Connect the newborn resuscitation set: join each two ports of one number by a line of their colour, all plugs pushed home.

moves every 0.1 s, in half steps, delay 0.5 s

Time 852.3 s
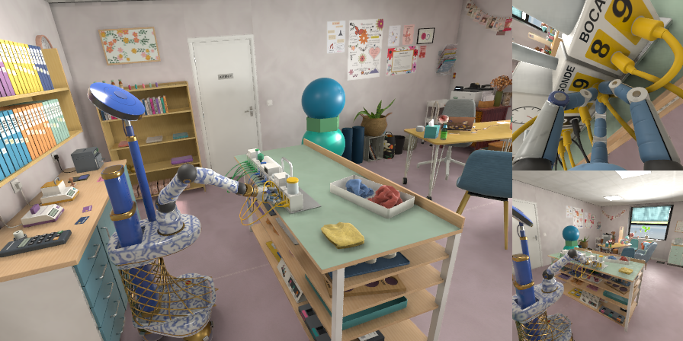C521 R515684618586543529459590488010t500492643i516501644m491512645e405615562

hold
hold
R504502497i468487478m528479476
R499502496t500512492i475490485m521483483
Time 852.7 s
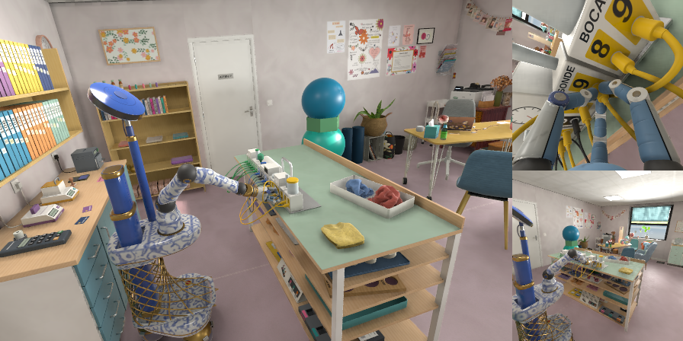C521 R515684618586543529459590488010t500492643i516501644m491512645e405615562

Rt500498499i490499496m505493495
R499500496t500487503i503507502m492501501
R497498494t500485503i506509502m489502501
R491496495t500487503i507510502m489502501
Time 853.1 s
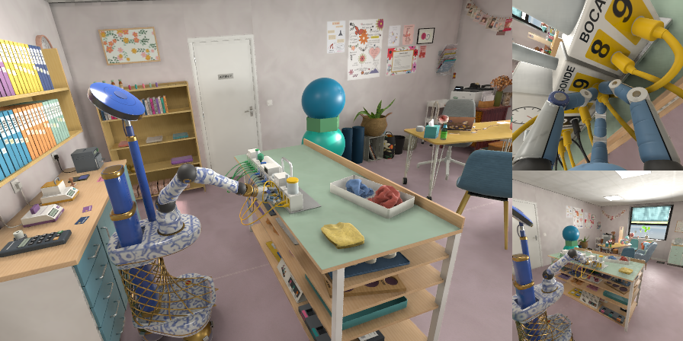C521 R515684618586543529459590488010t500492643i516501644m491512645e405615562

R483494495t500495501i505512502m490500501
R477488494i503510501m493500501
R477478498500496500500t500501500m498500501
R481470509500490500500i501503500m502500500
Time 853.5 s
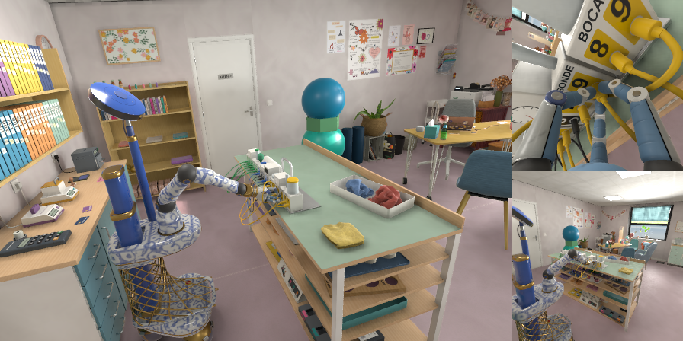C521 R515685618586543529459590488014t500487644i516501644m488511646e405615562

R481474521502482502500i500501501m503500500
R477482530505472503500i499499500
R470488539507464505500i498496500
R465492544507458505500i498495499
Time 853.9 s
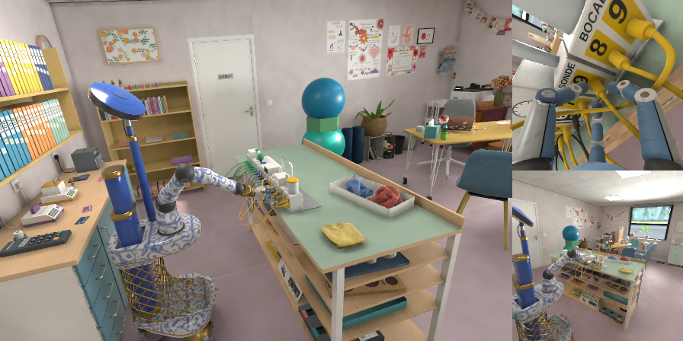C521 R512683617586543529459590487035t500475647i522514647m477512647e402613561

R461494545509454505500
R460494541509452507500
R458494537507452507500m501500500
R453496534507452507500i498499500
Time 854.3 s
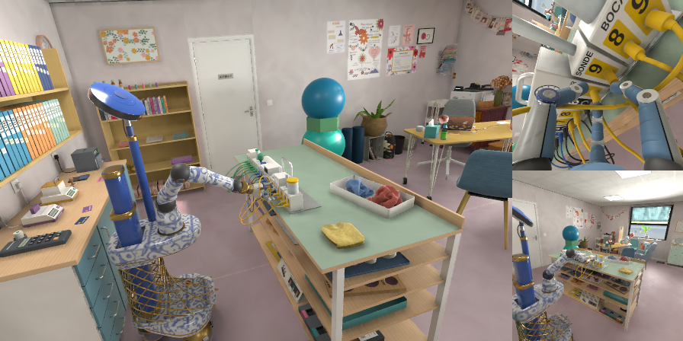C521 R507678622581543540460590484035t500476647i523517647m478512647e398613557

R452496528506454509500
R453496524506456509500e520542487
R462496518503464508500e521536492
R473496510503474506500
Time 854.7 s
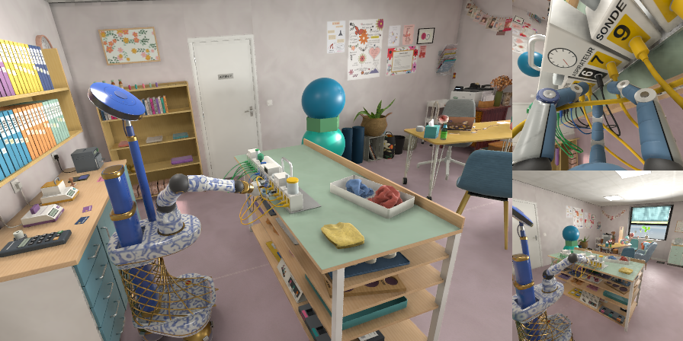C521 R500676630565543563463590477033t500476647i522512647m479512647e398623546

R483498507503486504500
R494500503500494502500i498500500
hold
R500500502
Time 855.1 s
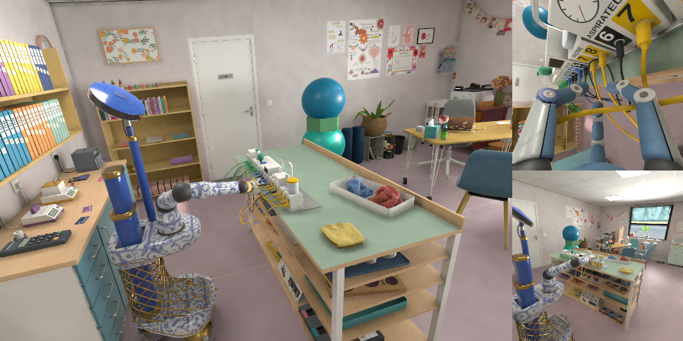C521 R488675638534542584468589468032t500476647i521512647m480512647e401632542

Rt500498500i500502499m498501500
R499500496492500501500t500492500i506505499m493504500
R501502492487500504500t500487500i513508499m489506500
R504502487481498505500t500484500i519511499m486508500
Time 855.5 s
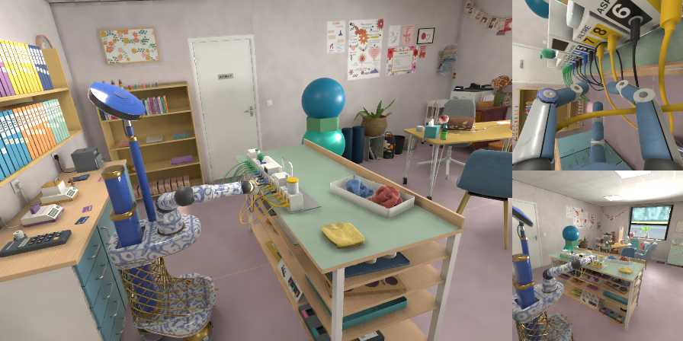C521 R483674640522542588470589465031t500476647i521511647m480512647e404635541

R503504483479496506500t500483500i523513499m484509500
R503506481475498508500i520512498
R502504477473498509500i515509498
R502504475471496509500i508505499
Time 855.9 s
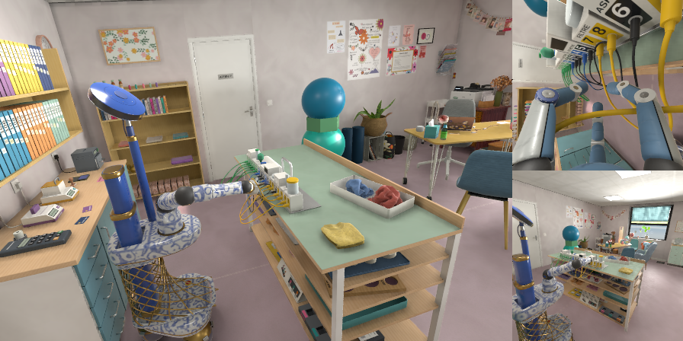C521 R484675639521544587470588463036t500473647i522513646m478513647e404634542

R504504473469496509500i502501500
R503504471467496509500t500501500i498499502m501499500
R503502467467496509500t500505499i491494502m506496499
R502500465467496509500t500509499i485491501m512493498
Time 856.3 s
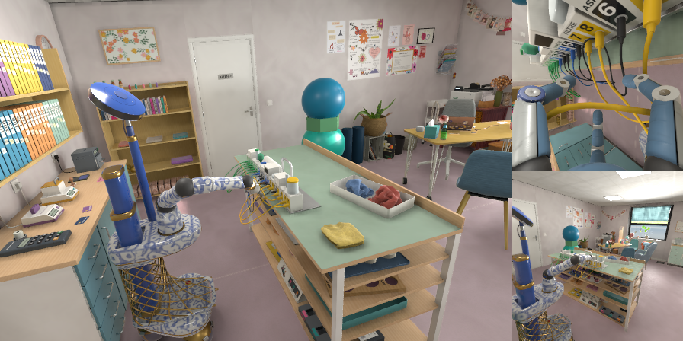C521 R484676636517558580467580450080t500454647i545527645m461523647e404626549

R502500465467496509500t500511498i484490499m513492497
R502498465467496509500t500508499i490494499m509495498
R502496465467496509500t500506500i495497500m504497500e518496538
R502494465467496509500e520500535
